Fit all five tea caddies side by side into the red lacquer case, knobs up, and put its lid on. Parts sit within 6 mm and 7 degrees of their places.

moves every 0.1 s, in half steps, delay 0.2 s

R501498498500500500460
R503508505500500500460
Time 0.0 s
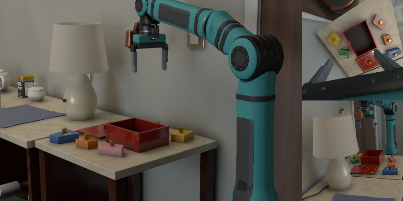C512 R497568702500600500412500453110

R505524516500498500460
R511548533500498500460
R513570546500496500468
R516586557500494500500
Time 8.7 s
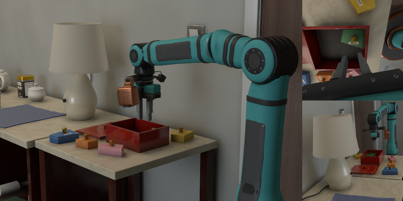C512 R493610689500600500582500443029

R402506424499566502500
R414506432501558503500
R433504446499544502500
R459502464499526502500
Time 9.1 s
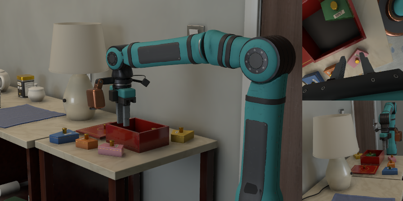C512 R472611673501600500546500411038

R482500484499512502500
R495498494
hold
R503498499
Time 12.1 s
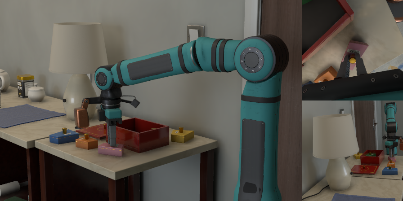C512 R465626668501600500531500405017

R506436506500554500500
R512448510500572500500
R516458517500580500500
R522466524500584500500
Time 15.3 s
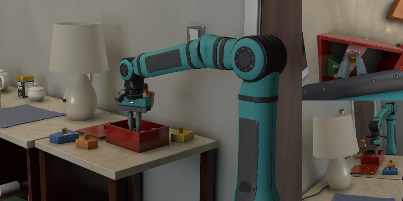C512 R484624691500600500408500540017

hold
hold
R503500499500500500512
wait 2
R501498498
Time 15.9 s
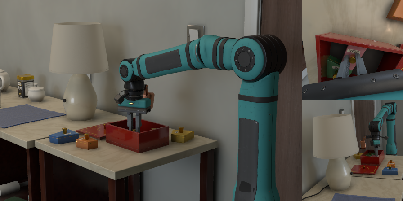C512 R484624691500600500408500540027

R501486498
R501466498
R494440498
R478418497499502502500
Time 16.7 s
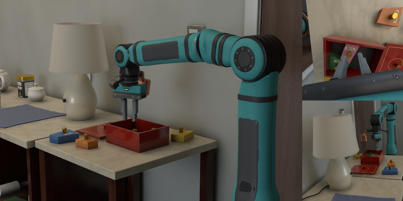C512 R480611691500600500409500541029

R378506489499512502500
R382508490499512502500
R396508491499512502500
R419506492
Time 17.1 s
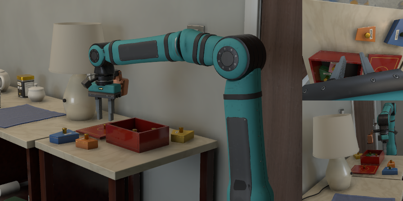C512 R455610689500600500413500549038

R449502495499504502500
hold
hold
hold
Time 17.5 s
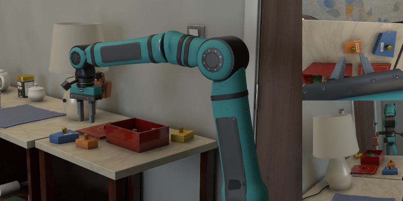C512 R441612688500600500415500553038

R503496499
hold
R503508499
R503528499
R503550499
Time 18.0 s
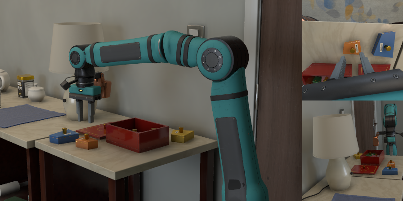C512 R440612688500600500415500553038

R503562499
R504560499
R504548499
R503528499500502500490
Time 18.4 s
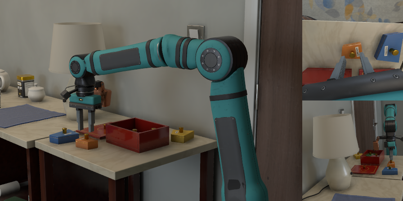C512 R440621688500600500415500553038

R503512499
R503502499
hold
R503498499500500500472
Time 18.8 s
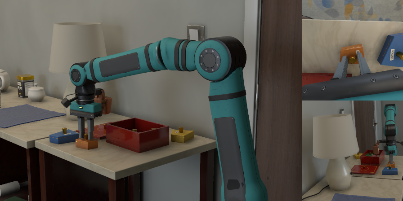C512 R441627688500600500416500554028

hold
hold
hold
R502486501500498500500
R502466501500496500500
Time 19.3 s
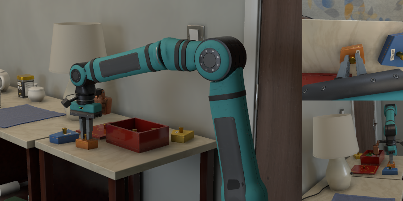C512 R441627688500600500416500554016

R511440499502482501500
R526416496502458501500
R550412493500436500500
R576422492500426500500
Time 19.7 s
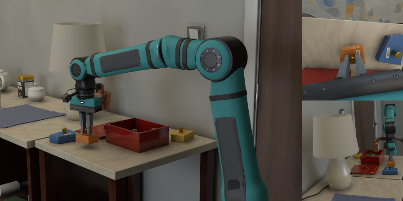C512 R441620688500600500412500547016

R595444490500424500500
R609462488500422500500
R614480485500422500500
R615492486500422500500
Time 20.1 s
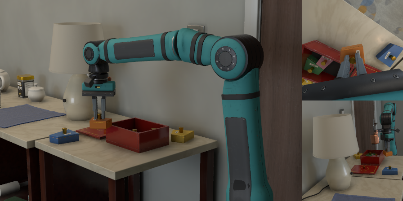C512 R453608687500600500400500507016

R615498487500424500500
R613500487500424500500
R600502489501434498500
R578500491501452498500
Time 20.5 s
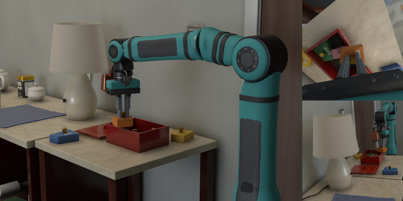C512 R477606684499600500412499452016

R550500495501470498500
hold
R507498498
hold
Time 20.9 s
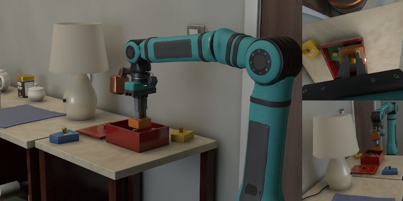C512 R490607683500600500430500429016

hold
R501516496
R499536496
R500550494
R500552494
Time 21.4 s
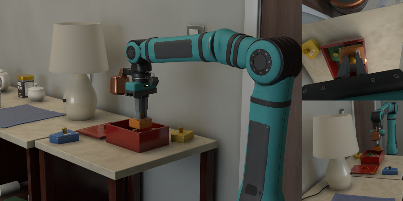C512 R490607683500600500430500428016

R502546494
R503542497
R503538499
R503534499
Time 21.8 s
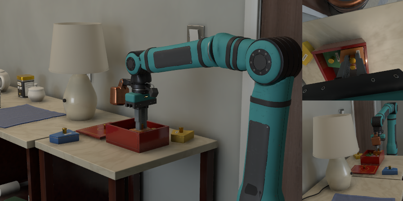C512 R490616682500600500430500428016

R501520498
hold
hold
R501498498500500500513
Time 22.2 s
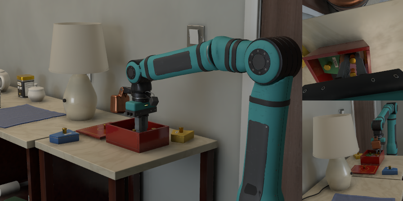C512 R490624682500600500430500428016

hold
hold
R502498501
R502494501
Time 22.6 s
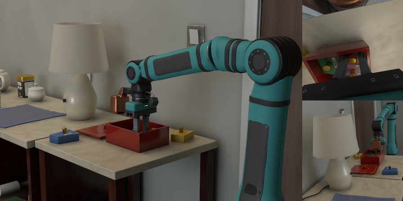C512 R490624682500600500430500428029

R503476499
R504454499
R521434513500504500500
R541428529500508500500
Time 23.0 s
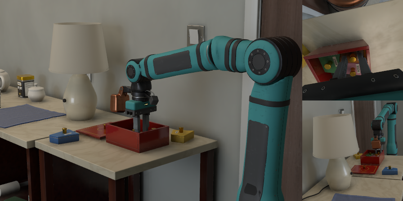C512 R490622682500600500430500428029

R568446550500512500500
R588472567500516500509
R600492575500518500500
R602502576500518500500
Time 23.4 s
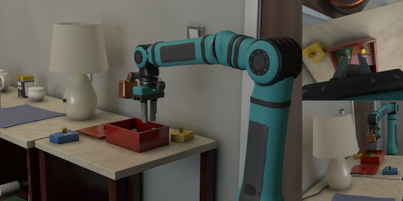C512 R499611688500600500426500432029

R601504573503516499500
R595504571503516499500
R578504558501514498500
R558502543501510498500
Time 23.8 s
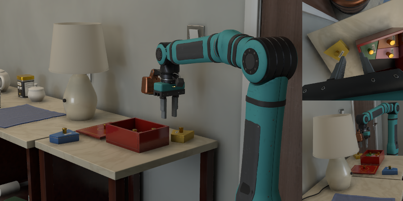C512 R518611703499600500419499441038

R533500523
hold
hold
hold
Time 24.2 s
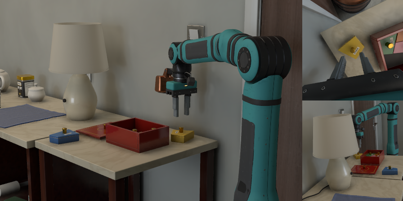C512 R527612710500600500416500446038

hold
hold
R499500497
hold
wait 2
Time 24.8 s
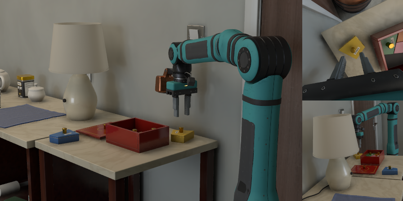C512 R527612710500600500416500446038

R501518498
R501540498
R501560498
R501564498
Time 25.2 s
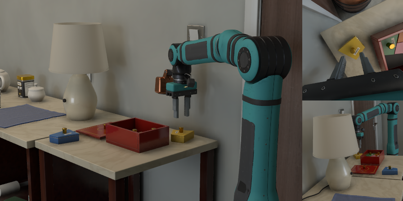C512 R527614710500600500416500446038

R501554498
R501540498500500500490
R501520498
hold
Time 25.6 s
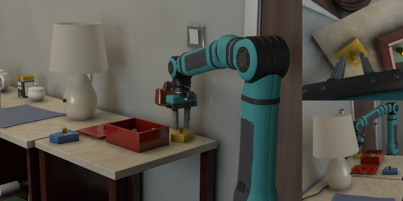C512 R527625710500600500416500446038

hold
R501498498500500500472
hold
hold
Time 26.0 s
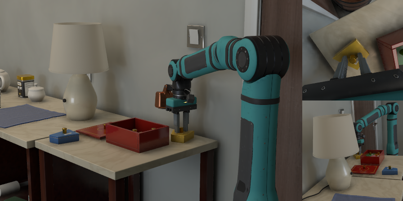C512 R527627710500600500416500446019

hold
R501494498
R501478498
R501456498
R499426497
R494406498500494500500
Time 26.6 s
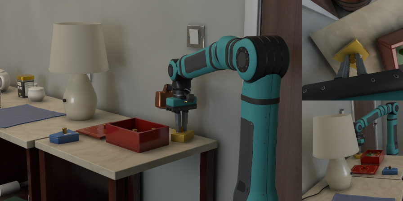C512 R527626710500600499416500446017

R468406494500478500500
R438424489500462500500
R410454487500452500500
R396478484499448502500
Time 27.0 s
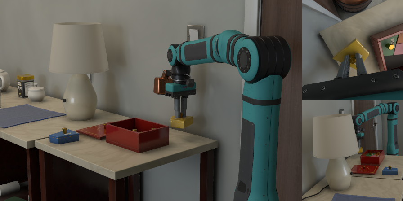C512 R525611710500600500419500442017

R388496484499448502500
R384502483499448502500
R384504483499448502500
R386502482499446502500
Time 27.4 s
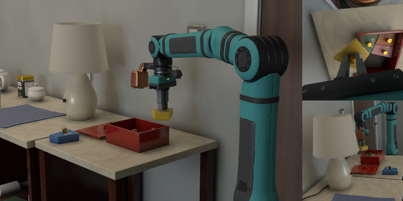C512 R507605708501600500442500419017

R390504483499448502500
R396502484499452502500
R416504489500462500500
R440502492500474500500
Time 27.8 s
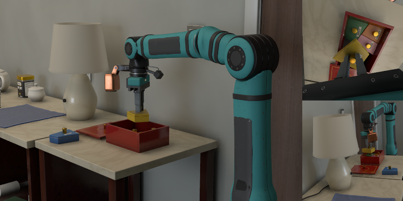C512 R485606705501600500473500404017

R468500494
R489498496499496502500
hold
hold
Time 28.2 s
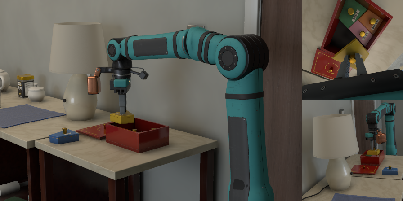C512 R472607703501600500492500400017

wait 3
R503496499
hold
hold
R502516501
R502536501
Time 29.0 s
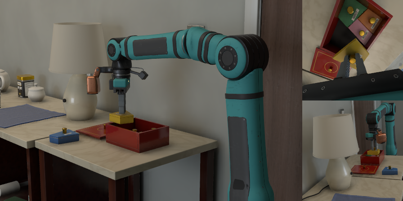C512 R472607703500600500492500400017

R500550500
R500550500
R499544497
R499542497
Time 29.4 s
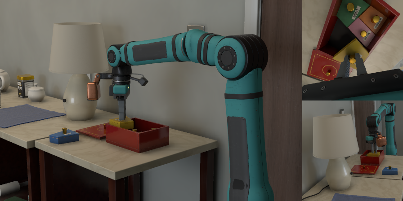C512 R472614703500600500492500400017

R499536497
R501534498
R501520498
hold
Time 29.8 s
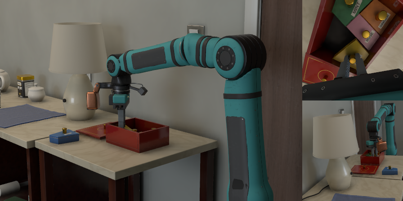C512 R472622703500600500492500400017

hold
hold
R503498499500498500512
hold
hold
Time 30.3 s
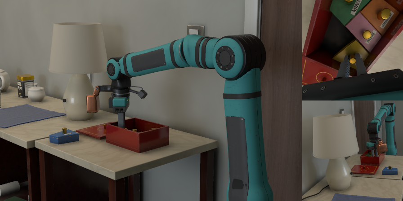C512 R472624703500600500492500400017

hold
R503494499
R503476499
R499454497
R487428500
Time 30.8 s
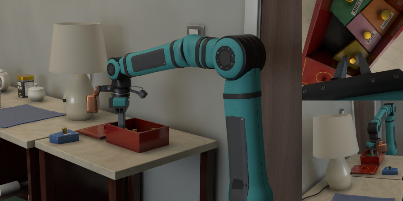C512 R472624703500600500493500400029

R468418503
R433438506
R401468509500498500509
R381492511
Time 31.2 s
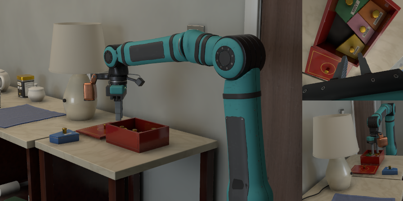C512 R468611703500600500493500400029

R377502510500498500500
R380506509
R380508509499498502500
R383506512499496502500
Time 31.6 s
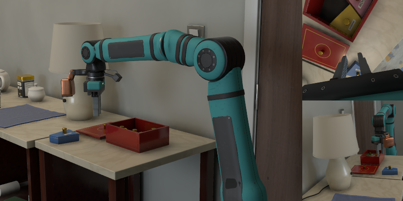C512 R446610705501600500494500400031

R390506512
R410504508
R436502505
R466498502
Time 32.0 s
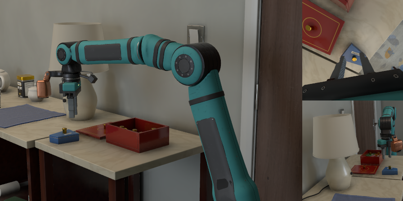C512 R426611707501600500496500400038

hold
hold
hold
hold
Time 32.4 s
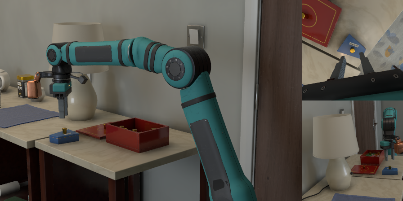C512 R417612708501600500496500400038

R502518501
R504540501
R504560499
R504564499
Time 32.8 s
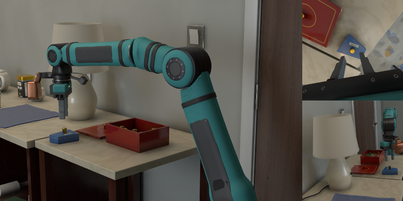C512 R417614708500600500496500400038

R503554499
R503538499502498501490
R503520499
hold
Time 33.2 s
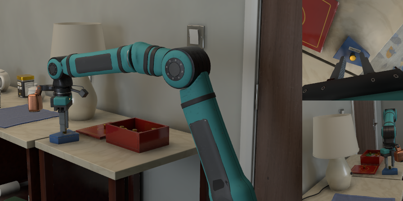C512 R417625708500600500496500400038

hold
R503498499500500500472
hold
hold
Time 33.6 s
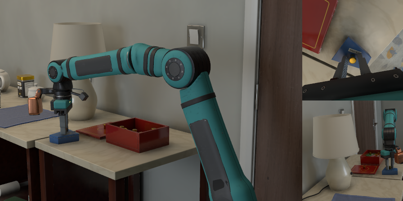C512 R417627708500600500497500400028

hold
R503494499500502500500
R503474499500504500500
R506448500500512500500
R523420501499534502500
R546404502499560502500
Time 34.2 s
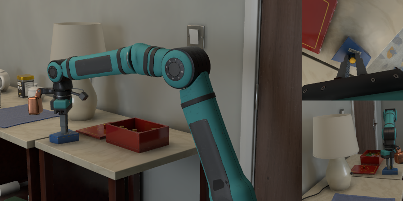C512 R417626708501600500495500400017

R577412501500578500500
R602432500500582500500
R619460501500582500500
R625476503500582500500
